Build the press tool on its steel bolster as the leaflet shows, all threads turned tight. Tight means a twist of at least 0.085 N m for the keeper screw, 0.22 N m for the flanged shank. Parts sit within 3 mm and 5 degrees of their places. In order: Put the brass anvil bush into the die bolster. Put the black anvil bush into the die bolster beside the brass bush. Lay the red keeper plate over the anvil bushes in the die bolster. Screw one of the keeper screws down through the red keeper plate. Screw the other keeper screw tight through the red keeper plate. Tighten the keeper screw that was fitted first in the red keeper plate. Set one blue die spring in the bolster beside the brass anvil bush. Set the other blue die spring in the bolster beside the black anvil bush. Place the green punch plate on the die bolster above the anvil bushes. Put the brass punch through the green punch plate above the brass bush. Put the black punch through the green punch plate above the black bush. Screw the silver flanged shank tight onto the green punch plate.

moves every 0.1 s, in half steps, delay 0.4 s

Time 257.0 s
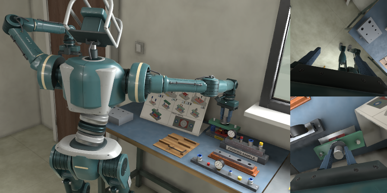C521 R625669620500600500433500574035e580600561 L395610653500600501598500482110e339545603

hold
R500500500500508500500
R500500500500546500493
R500500500500588500504
R500500500500610500500
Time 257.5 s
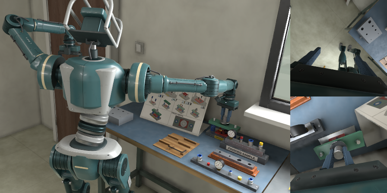C521 R625669620500600500433500574027e580600561 L395610653500600501598500482110e339545603

R499500502500614500500e500496500
R499500502500614500500
R499500502500614500500
R499500502498614499500
R499500502498612499500
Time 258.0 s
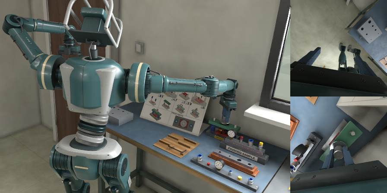C521 R625669619500600500489500599027e580600561 L395610653500600501598500482110e339545603

R499500502498612499500
R499500502498614499500
R499498502498614499500e500492500
R499498502498610499500
R501500503500586500500
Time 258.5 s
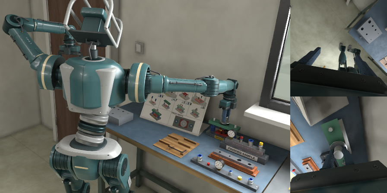C521 R625669619500600500579500561027e580600561 L395610653500600501598500482110e339545603

R500500500500560500500
R499500497500532500500
R501500498500516500500
hold
hold
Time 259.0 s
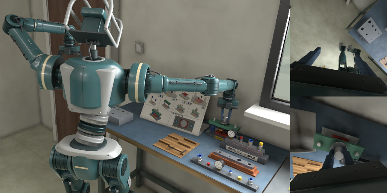C521 R625669620500600500597500477028e580599562 L395610653500600501598500482110e339545603

hold
R500500500500502500539
hold
hold
hold
hold
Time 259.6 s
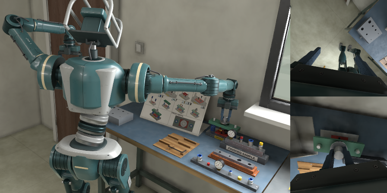C521 R625669620500600500595500468027e580599561 L395610653500600501598500482110e339545603

hold
R500500500500496500500
R500500500500472500500
R500500500500446500500
R500500500499430502500
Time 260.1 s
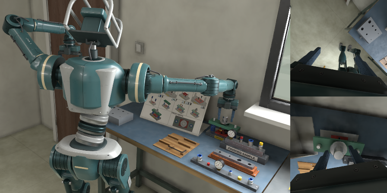C521 R625669620500600500594500467066e580599561 L395610653500600501598500482110e339545603

R500500500499428502500
R500500500500428500500
R500500500500432500500
R500506500500458500500
R500514500500484500500
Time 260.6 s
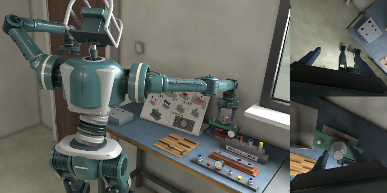C521 R625669620500600500600500499066e580599561 L395610653500600501598500482110e339545603

R500518500
R500516500
hold
hold
R500500500
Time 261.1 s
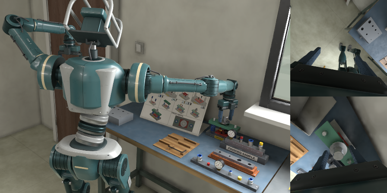C521 R625670620500600500590500543066e580600562 L395610653500600501598500482110e339545603

hold
R500500500500500500495
hold
R500500500500500500495
hold
R500500500500500500495
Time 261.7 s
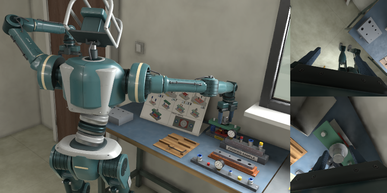C521 R625672620500600500590500543066e580600562 L395610653500600501598500482110e339545603

hold
R502500501500502500495
R502500501500516500500
R502500501500534500500
R502500501500542500500
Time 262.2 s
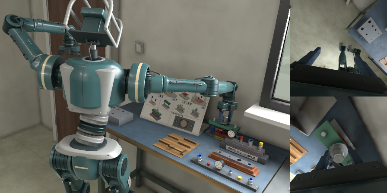C521 R625672620500600500590500543056e580600562 L395610653500600501598500482110e339545603

R502500501500544500500
R502500501501546498500
R500500500501548498500
R502500501500546500500
R501500503500542500500
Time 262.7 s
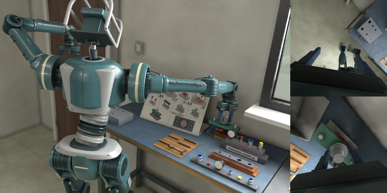C521 R625672620500600500597500525057e580601562 L395610653500600501598500482110e339545603

R502500501500532500500
R500500500500520500500
R501500498500510500500
hold
hold
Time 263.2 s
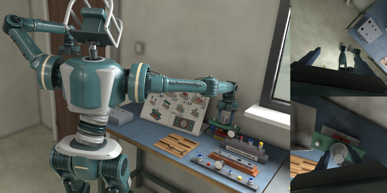C521 R625672620500600500599500489057e580601562 L395610653500600501598500482110e339545603

R500500500500504500516
hold
R500500500
hold
R500488500
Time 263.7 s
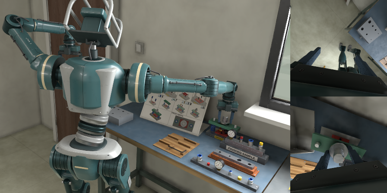C521 R625672620500600500599500484057e580601562 L395610653500600501598500482110e339545603

R500466500
R498442499500496500500
R494428493500486500500
R487430485500476500500
R479442475500468500500
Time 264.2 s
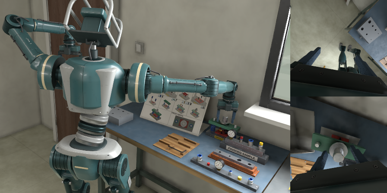C521 R625671620500600500598500483073e580600562 L395610653500600501598500482110e339545603

R473458467500462500500
R469466463499460502500
R466470460499460502500
R464472459500462500500
R472478467500472500500
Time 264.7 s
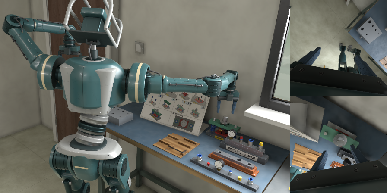C521 R621654616500600500600500502073e580597554 L395610653500600501598500482110e339545603

hold
R497498496
hold
hold
hold
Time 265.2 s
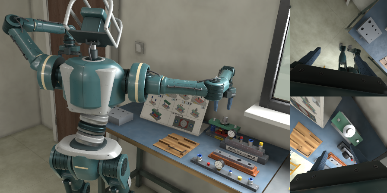C521 R613647606501600500595499532073e579596540 L395610653500600501598500482110e339545603

hold
hold
hold
hold
hold
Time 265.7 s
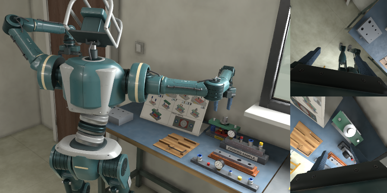C521 R613647606500600500595500532073e579596540 L395610653500600501598500482110e339545603

hold
hold
hold
hold
hold
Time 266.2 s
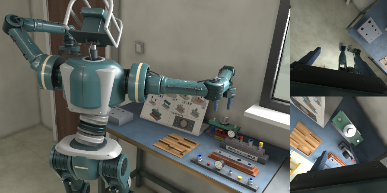C521 R613647606500600500595500532073e579596540 L395610653500600501598500482110e339545603

done
